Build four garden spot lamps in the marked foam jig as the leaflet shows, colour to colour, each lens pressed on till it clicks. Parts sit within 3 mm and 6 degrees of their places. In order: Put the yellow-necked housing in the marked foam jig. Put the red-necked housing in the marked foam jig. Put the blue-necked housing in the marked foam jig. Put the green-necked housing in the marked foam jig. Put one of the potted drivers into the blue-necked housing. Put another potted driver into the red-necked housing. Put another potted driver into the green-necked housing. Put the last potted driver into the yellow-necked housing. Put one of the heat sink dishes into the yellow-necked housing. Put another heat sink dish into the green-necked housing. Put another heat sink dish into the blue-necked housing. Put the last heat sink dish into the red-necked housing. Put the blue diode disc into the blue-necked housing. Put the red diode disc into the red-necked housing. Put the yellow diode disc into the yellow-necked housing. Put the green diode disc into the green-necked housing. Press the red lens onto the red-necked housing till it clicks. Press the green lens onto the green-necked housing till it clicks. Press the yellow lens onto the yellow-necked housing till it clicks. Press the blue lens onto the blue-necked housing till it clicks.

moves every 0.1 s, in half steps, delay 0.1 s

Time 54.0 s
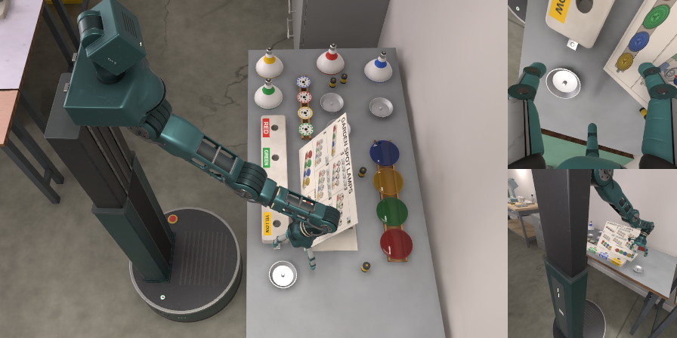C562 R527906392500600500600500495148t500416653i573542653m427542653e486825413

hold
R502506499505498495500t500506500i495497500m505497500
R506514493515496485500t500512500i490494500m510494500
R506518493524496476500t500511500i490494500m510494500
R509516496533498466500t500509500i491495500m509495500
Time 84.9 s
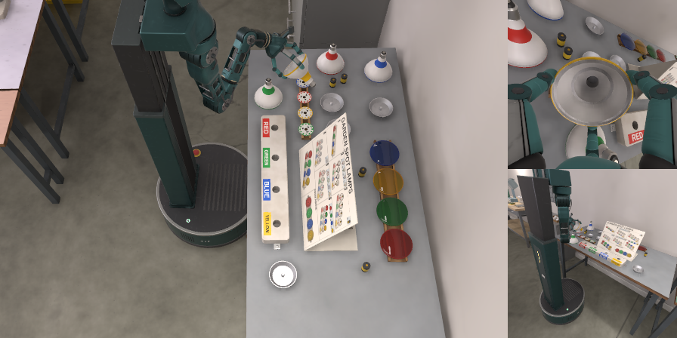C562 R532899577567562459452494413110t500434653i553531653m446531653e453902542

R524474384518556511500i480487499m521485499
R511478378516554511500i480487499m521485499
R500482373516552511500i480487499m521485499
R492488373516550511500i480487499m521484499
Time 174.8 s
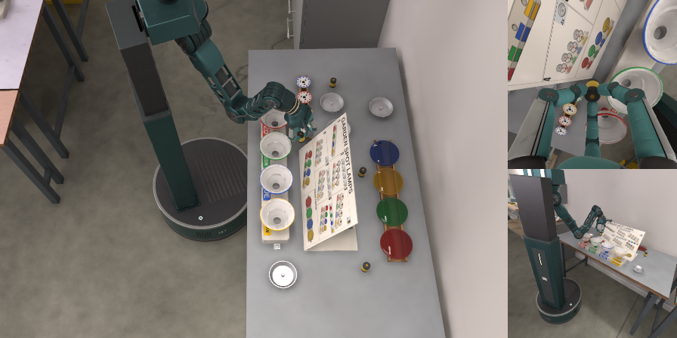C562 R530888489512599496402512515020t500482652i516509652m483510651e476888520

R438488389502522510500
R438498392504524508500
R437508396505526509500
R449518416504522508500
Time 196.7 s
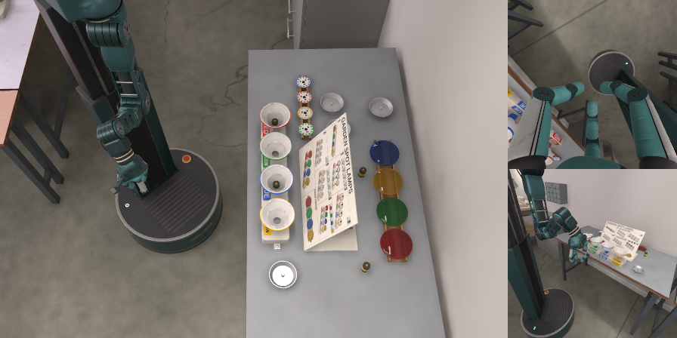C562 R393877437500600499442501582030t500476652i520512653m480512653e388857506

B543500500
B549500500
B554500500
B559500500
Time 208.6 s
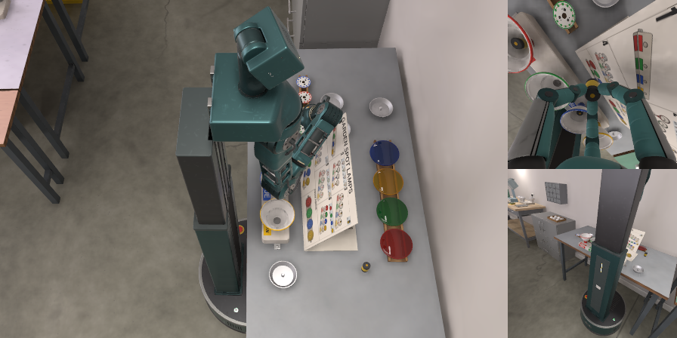C562 R541884486500600500549500413020t500482652i516509653m484509652e509857427

B496500503
B483500510
B468499519
B456499527
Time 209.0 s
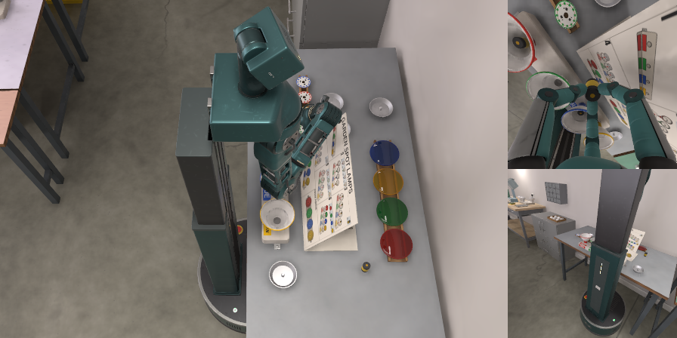C562 R539885486499600500550500413020t500482652i516509653m484509652e506857428

B453499528
B458499524
B471499517
B487500507
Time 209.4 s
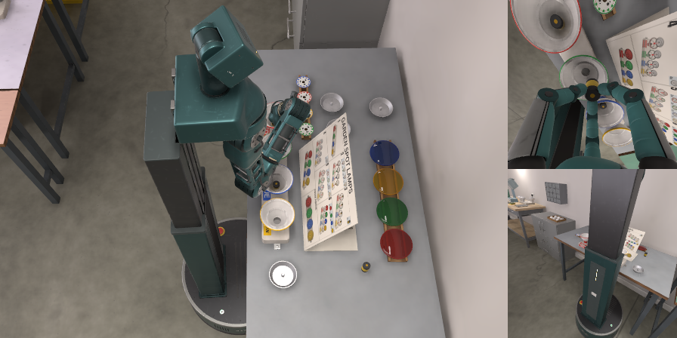C562 R512884490500600500556500417020t500482652i516509653m484509652e487857429

hold
hold
hold
hold
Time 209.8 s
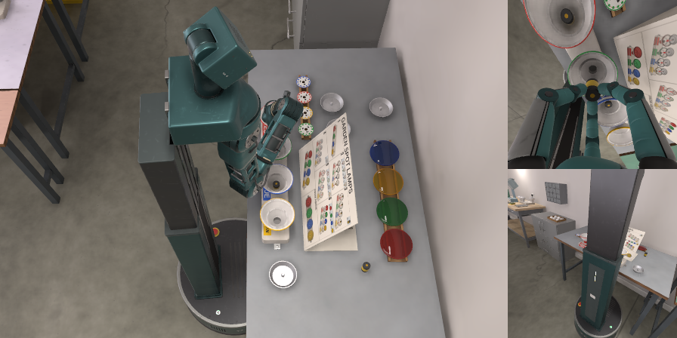C562 R510885491500600500558500418020t500482652i516509653m484509652e483857429

hold
hold
hold
hold
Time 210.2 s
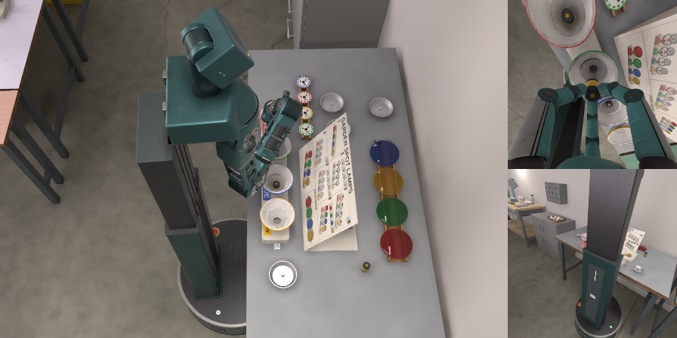C562 R508884490500600500557500418020t500482652i516509653m484509652e484857429

hold
R498518499501500498500t500509496i486492492m512493494
R497538497t500507497i488493494m510494496
R498546495502500496500t500506497i490494495m509495496
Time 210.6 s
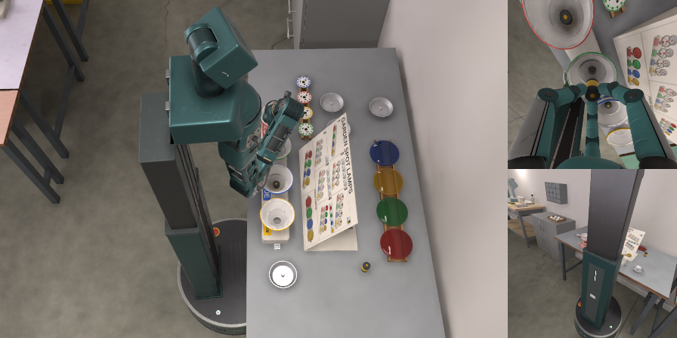C562 R510886491500600500557500418020t500481652i516509653m484509652e483857429

R502548496i491495495m508495496
R501550498t500505498i492495496m507496497
R501550498
R500550500501500498500t500504498
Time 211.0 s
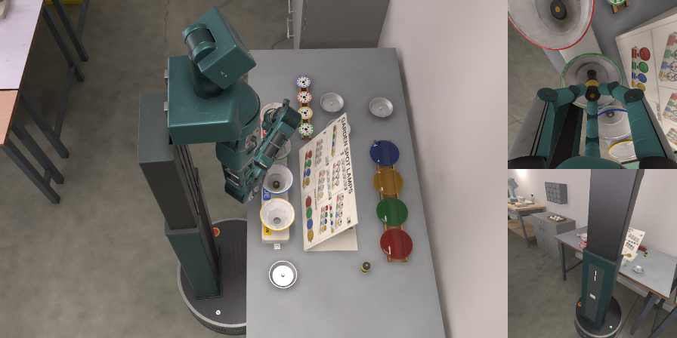C562 R509897490502600501557500418021t500481652i516509653m484510653e480857425

R500548500i492496496m506496497
R498542499
R498532499i493496497
R500524500
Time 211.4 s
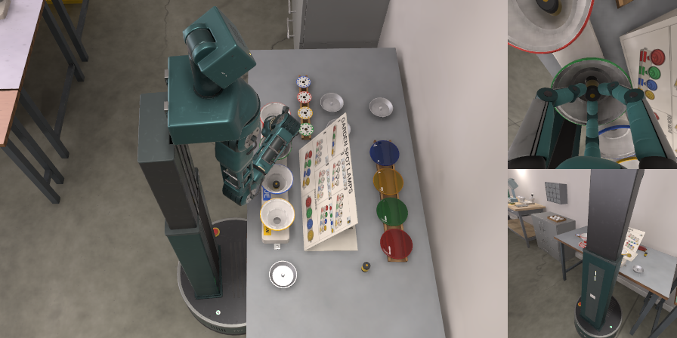C562 R509907490502600501557499418021t500481652i516509653m483510653e478857423

R502518501t500504499
hold
R500502500
hold
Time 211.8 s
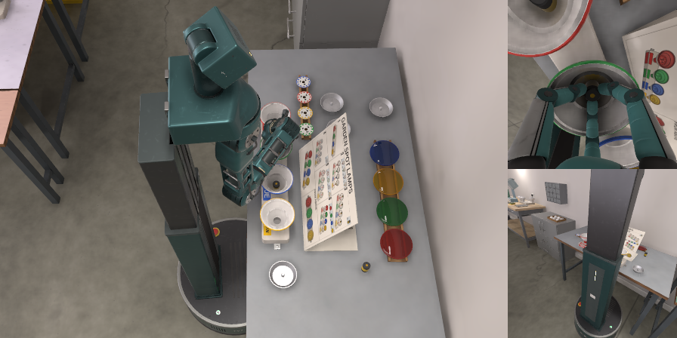C562 R509911490502600501557499418022t500481652i517510653m483510653e478857422

hold
R501498498502500501500t500502499i496498498m503498499
Rt500500499i499500500m501500500
R500494500t500499500i501500500m499500500
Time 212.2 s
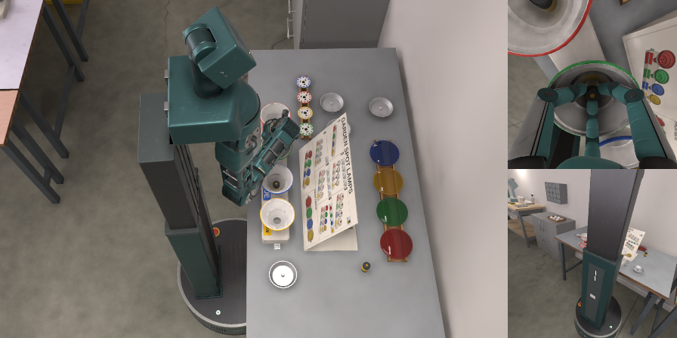C562 R509911490502600502557500418022t500481652i517510653m483510653e478857422

R499490502t500498500i501501500m499501500
R499478502t500498500i502501499m498501499
R500466500t500497500i502501500m497501500
R500452500t500498500i503502500
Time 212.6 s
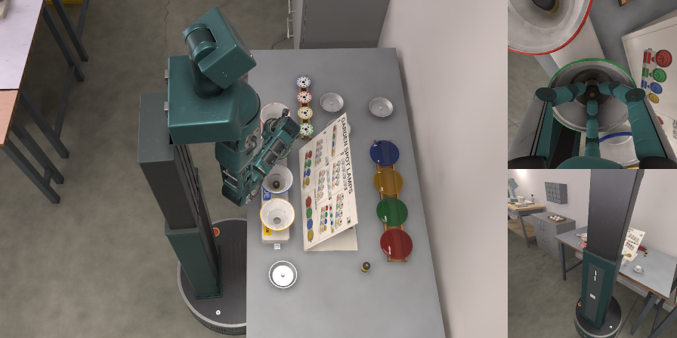C562 R509909490502600502557500418026t500478652i518511653m482510653e478857422

R500446500i502501500m498501500
R500452500
R500466500
R500482500
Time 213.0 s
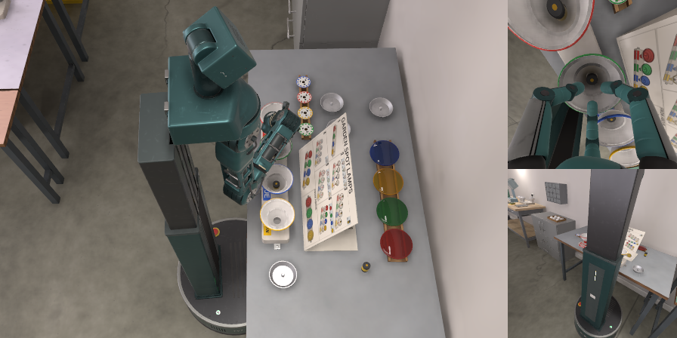C562 R509898490502600502557500418031t500477652i521512653m480512653e479857424

hold
hold
hold
hold
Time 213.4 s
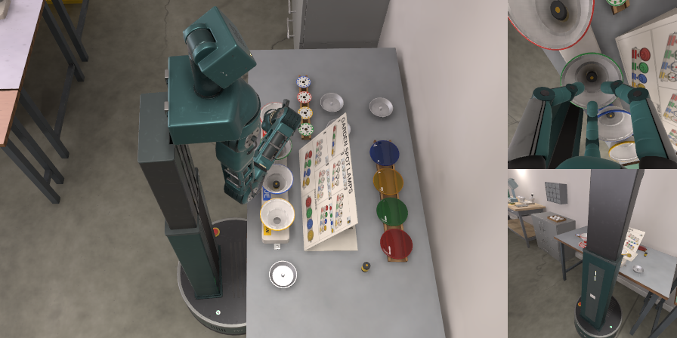C562 R509896490502600502557500418031t500477652i521512653m479512653e479857424

hold
hold
R520486489503506499500t500495500i504502500m496502500
R542468477505516498500
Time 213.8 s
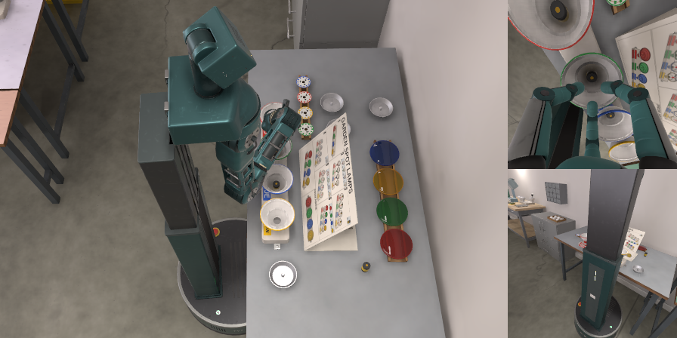C562 R509896490502600502557500418031t500477652i521512653m479512653e479857424

R564452462508526497500
R578440453509532495500
R585436447509536493500
R589434444509536493500
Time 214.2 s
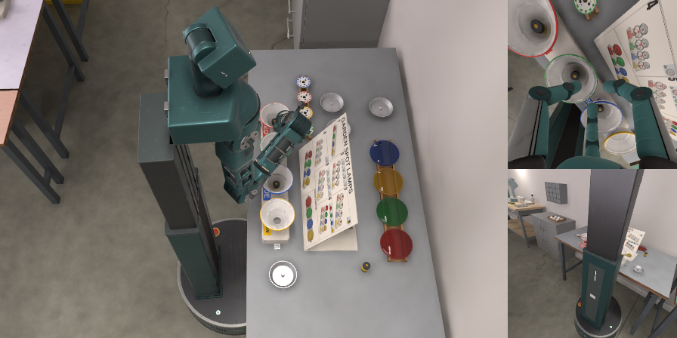C562 R522886482505600507542504409040t500472652i524514653m476514653e480857425

R589436444509536495500
R591436443509536495500
R592438441509536495500
R591442438509536495500
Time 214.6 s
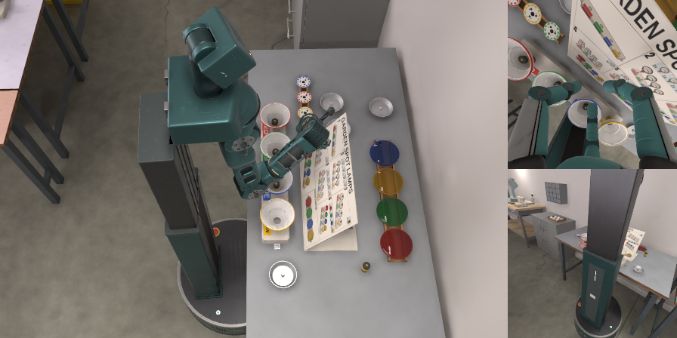C562 R542871470512598513516511402040t500472652i524514653m475514653e488856428

R592450435506534496500
R591458432504532500500
R591470427502530501500
R590484420501530503500
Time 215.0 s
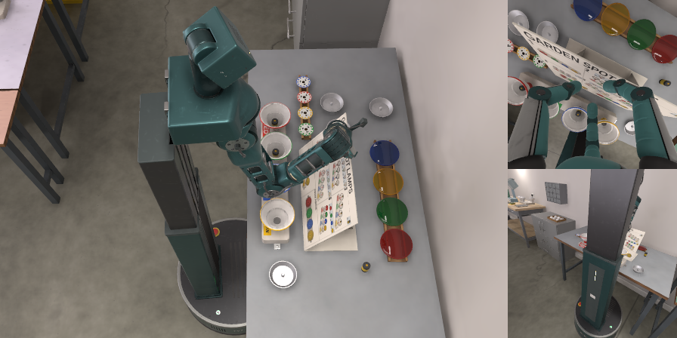C562 R562860456517597515491517402040t500472652i524514653m475514653e504853426

R588500413500528506500
R583514411498526510500
R575530410496524509500
R566546409496522509500
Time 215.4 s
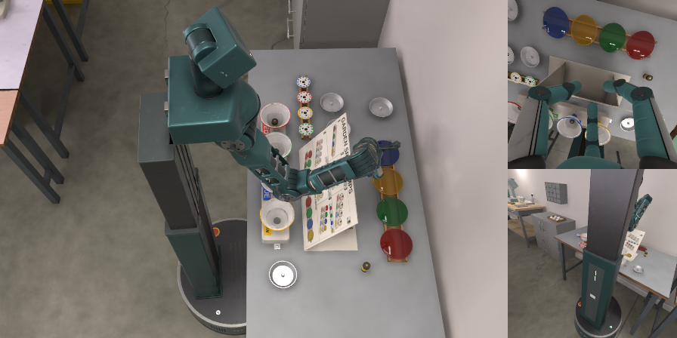C562 R581859437515598512469516406040t500472652i524514653m475514653e517848420

R556558408496522509500
R544568410495522511500
R529578410496520509500
R514586410494520508500
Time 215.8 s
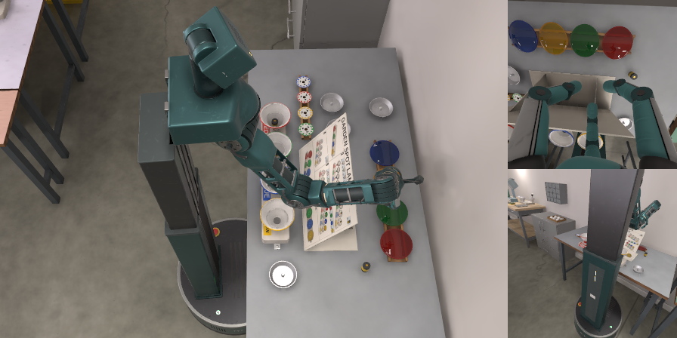C562 R594871417507599508453510413040t500472652i524514653m475514653e524844413

R499588415495518507500
R485590418494518504500
R472592421494518504500
R465594427494518504500
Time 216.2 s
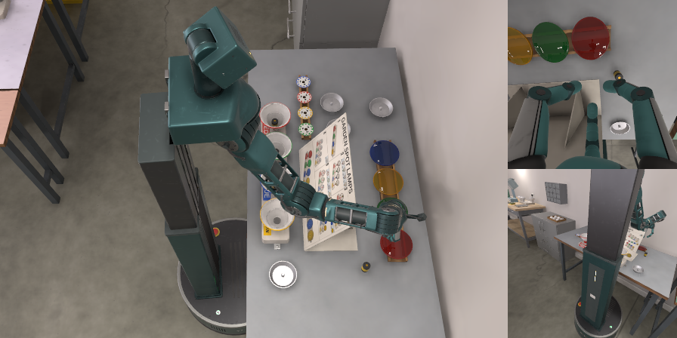C562 R594890397502600504440505420040t500472652i524514653m475514653e522844406

R463592437495518502500
R465586449495518502500
R475570466496512500500
R488548482497506501500
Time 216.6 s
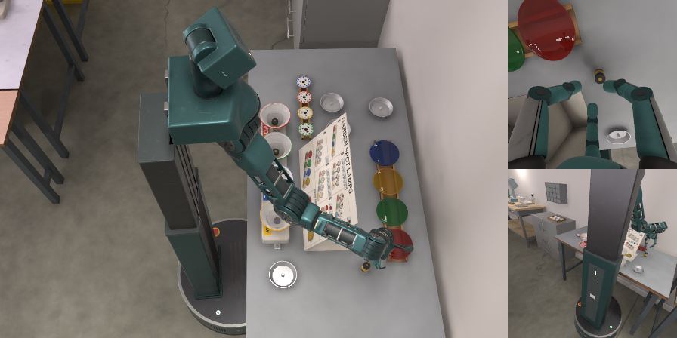C562 R586910383500600501429501429040t500472652i524514653m475514653e517845403

R496524494498504499500
hold
R499502502
hold
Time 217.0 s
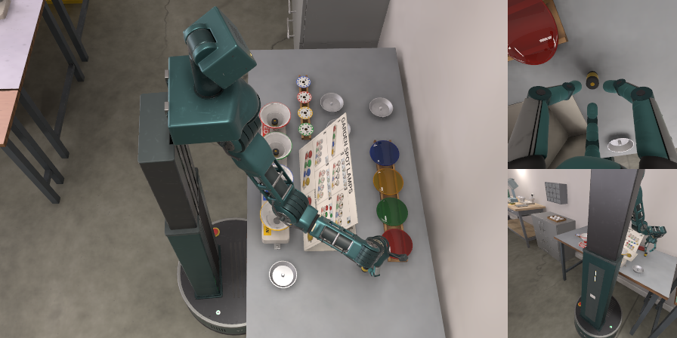C562 R585917380500600500427500432040t500472652i524514653m475514653e517845402

R502502501
R504520500
R504538500
R502540501
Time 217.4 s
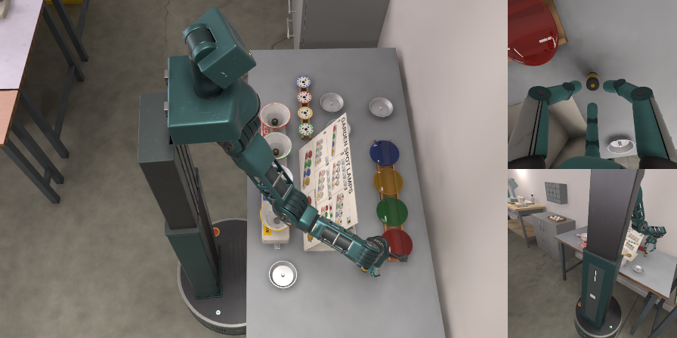C562 R585919380500600500427500432040t500472652i524514653m475514653e518845402

R500530500
R500516500
hold
R500500500
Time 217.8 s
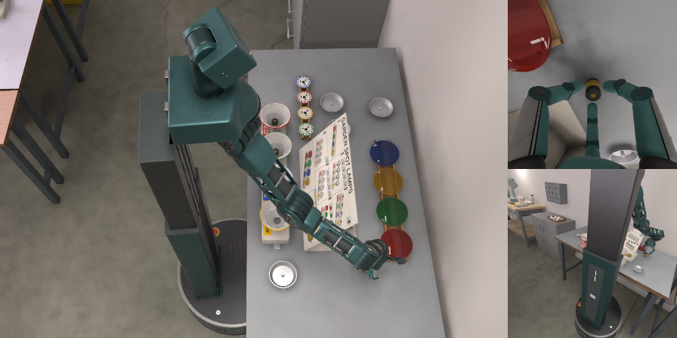C562 R585926380500600500427500432040t500472652i524514653m475514653e520843400

hold
Rt500502500i497498500m503498500
Rt500504500i495497500m505497500
hold
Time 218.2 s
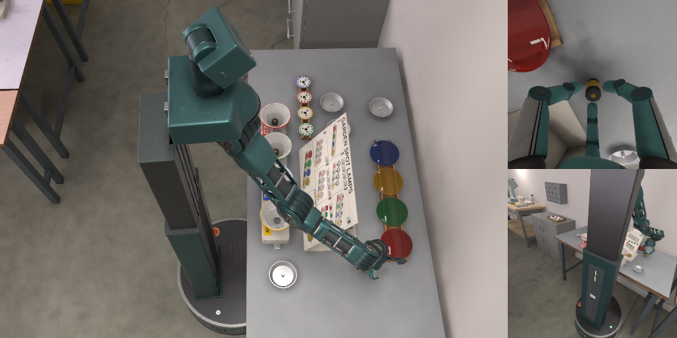C562 R585926380500600500427500432037t500473652i523513653m477513653e520843400

Rt500504501i495497500m505497500
Rt500504501i495497500m505497500
Rt500505500i495497500m505497500
Rt500506500i497498500m503499500
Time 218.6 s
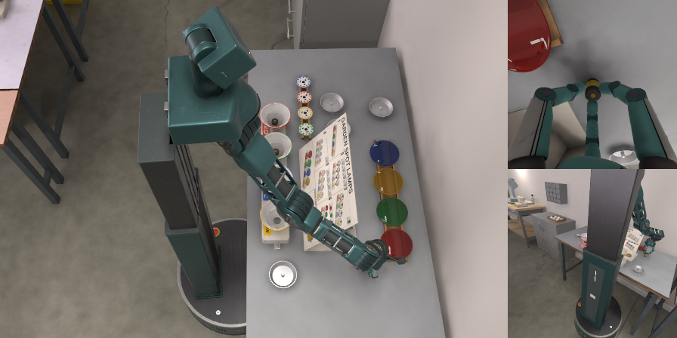C562 R585926380500600500427500432026t500478653i518510653m482510653e520843400

Rt500506499i499500499m501500499
Rt500501499i497498498m503498498
Rt500504498i491495496m509495496
Rt500508496i486492493m514492493
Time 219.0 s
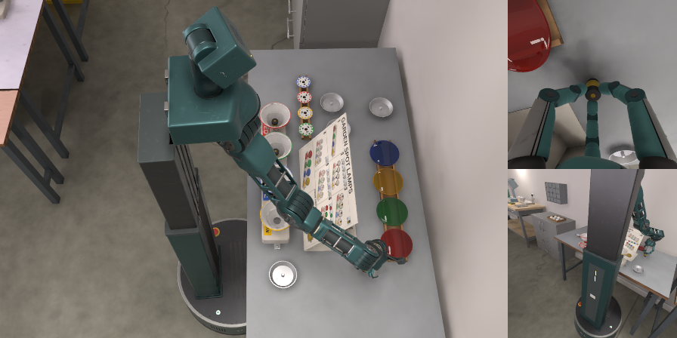C562 R585926380500600500427500432023t500481653i517510653m482510653e520843400

Rt500511495i483491492m516491492
R498496499
R495478496502504501500
R484456487502508501500
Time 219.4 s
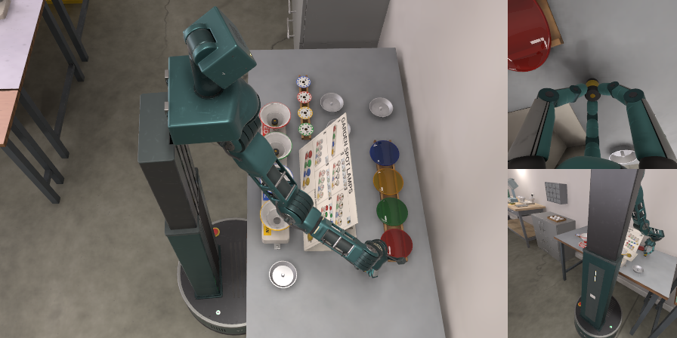C562 R585925380500600500427500432020t500482652i516509653m484509653e520843400

R455444468502518501500
R427440452502526501500
R409440443502530501500
R402440439502530501500
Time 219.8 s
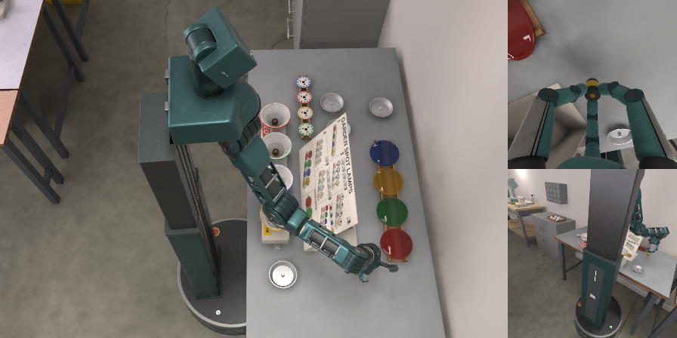C562 R574913372500600501417501444020t500482652i516509653m484509653e509849402

R400442439499530502500
R400444439499530502500
R400444439499530502500
R399442441498530504500
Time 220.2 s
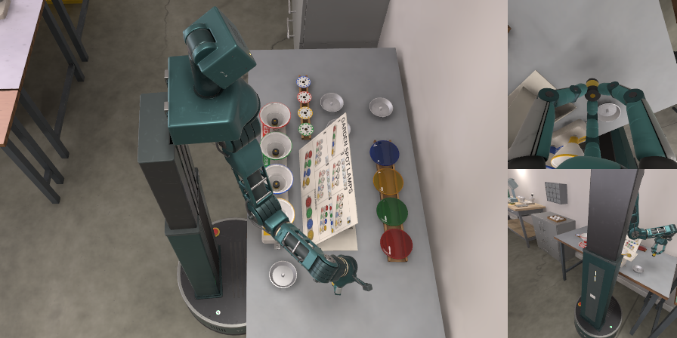C562 R552900359501600501407501464020t500482652i516509653m484509653e497853404

R401442441498530504500
R406446445499528502500
R425456456499524502500
R448468469499516502500
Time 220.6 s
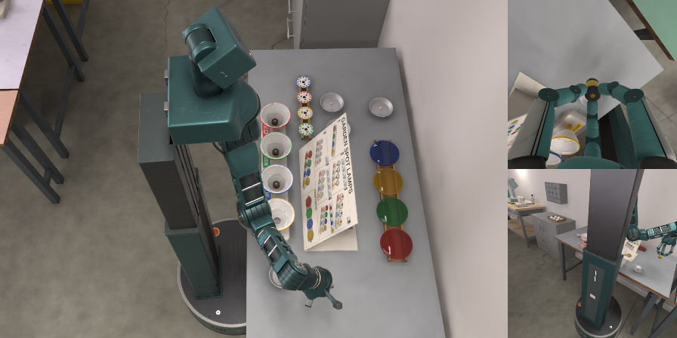C562 R531888347501600500401501485020t500482652i516509653m484509653e490853402

R474484485499508502500
hold
hold
hold
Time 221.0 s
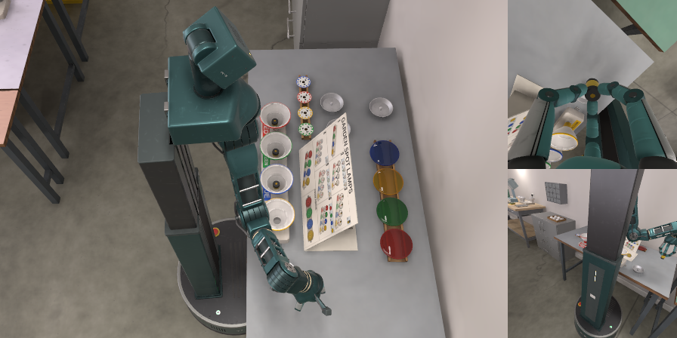C562 R526885344500600500400500490020t500482652i516509653m484509653e488853400

hold
B499500496
B498500490
B497500483
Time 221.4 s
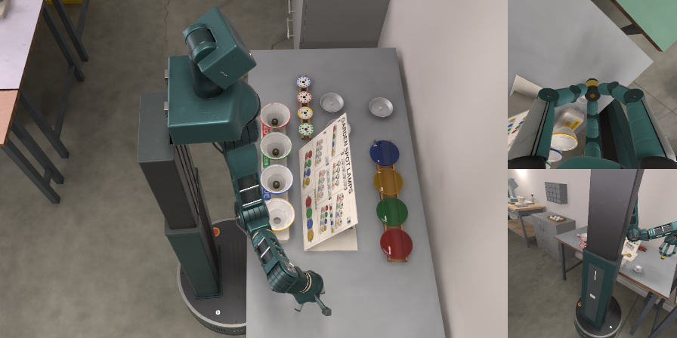C562 R525885344500600500400500491020t500482652i516509653m484509653e488853400

B496500477
R498500499 B495500470
B494500464
R498498499 B493500458
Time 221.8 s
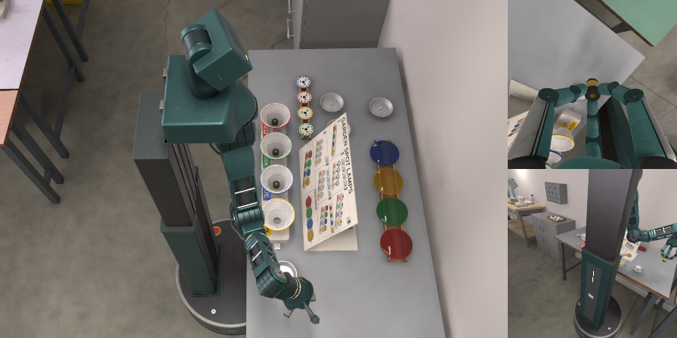C562 R517885339500600500400500499020t500482652i516509653m484509653e485853398

R498498499 B492500452
B491501446
R498500500 B491501441
B490501438
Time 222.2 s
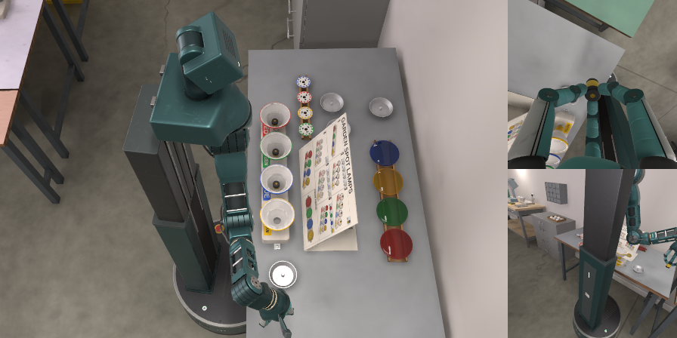C562 R500885331500600500401500514020t500482652i516509653m484509653e478853394

Ri484492492m516492493 B489501434
Ri484492492m516492493 B488501430
Ri484492491m516493492 B487501425
Ri484492492m516493492 B487501423
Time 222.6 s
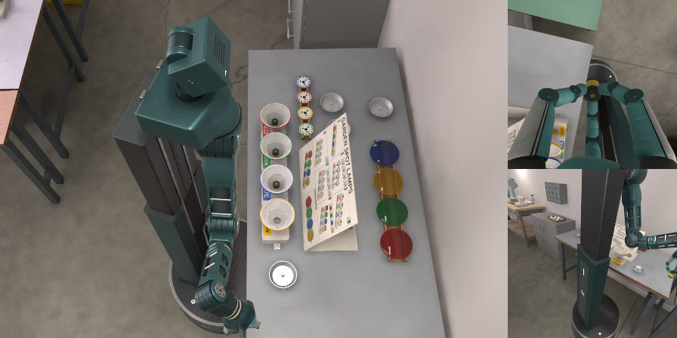C562 R474885325500600500406500534020t500482652i516509653m484509653e466853391

Ri484492492m516493492 B487501421
Ri484492492m516493492 B487501419
R500500500i484492492m516493492 B486501417
Ri484492492m516493492 B486501416
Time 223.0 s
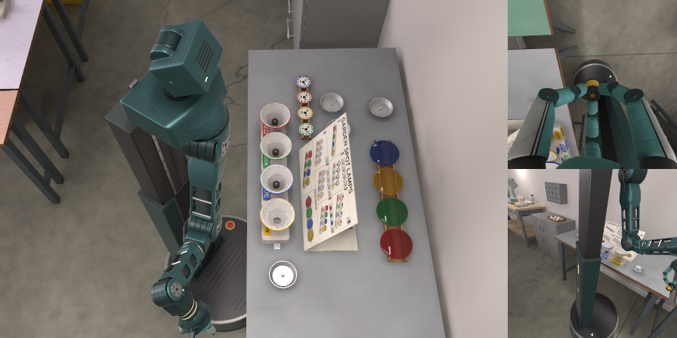C562 R444885324500600500417500556020t500482652i516509653m484509653e453853391

Ri484492492m516493492 B486501417
Ri484492492m516493492 B486501417
Ri484492492m516493492 B487502418
Ri484492492m516493492 B487502420
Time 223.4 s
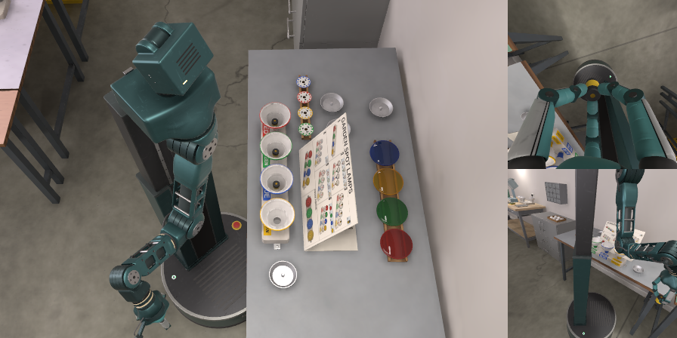C562 R413885332500600500434500576020t500482652i516509653m484509653e438853394

Ri484492492m516493492 B487502422
Ri484492492m516493492 B487501426
Ri484492492m516493492 B488501428
Ri484492492m516493492 B489501431
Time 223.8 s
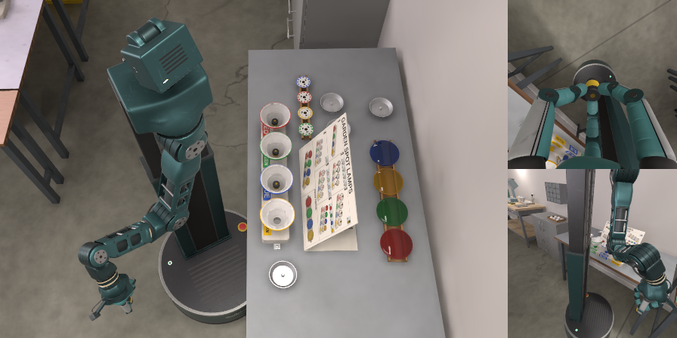C562 R387885346500600500454500589020t500482652i516509653m484509653e426853401

Ri484492492m516493492 B489501434
Ri484493492m516493492 B490501440
Ri484493492m516493492 B491501445
R503500499i484493492m516493492 B492501450
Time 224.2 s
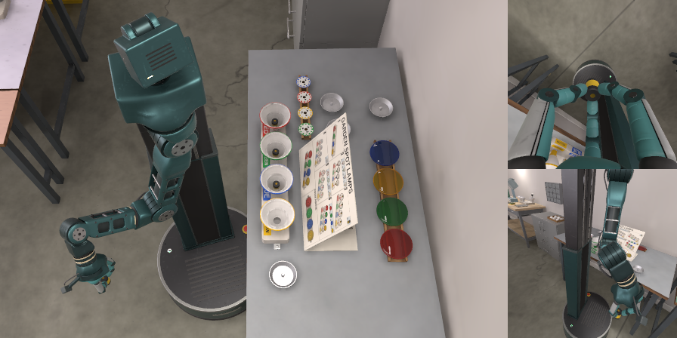C562 R368885362500600500472500596020t500482652i516509653m484509653e417853408

Ri484493492m516493492 B493501455
Ri484493492m516493492 B494501462
Ri484493492m516493492 B495501467
Ri484493492m516493492 B496501474
